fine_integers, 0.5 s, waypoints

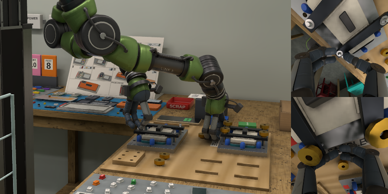R 529 171 6, 1 5 -100, -27 -96 -5, 1, tips 0 -11 129, 12 8 130, -12 8 131. L 314 58 48, 4 -3 -100, 70 -71 5, 14, tips 0 17 130, 12 -14 130, -12 -14 131. Base. Camera 669 -1224 411, -25 95 -20, 97 26 3
52860,17124,621,-30615,4235,-112,123,0,-1059,12947,1152,753,13030,-1152,795,13083,31396,5782,4782,28656,11709,332,1419,0,1688,12977,1151,-1440,13041,-1152,-1443,13055,0,0,0

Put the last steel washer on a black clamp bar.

52870,16993,540,-30612,4236,-145,0,0,-522,12658,1152,516,12875,-1152,463,12896,32025,6952,6475,28579,11681,307,1717,0,1823,12975,1152,-1613,13040,-1152,-1612,13054,7,-12,-2
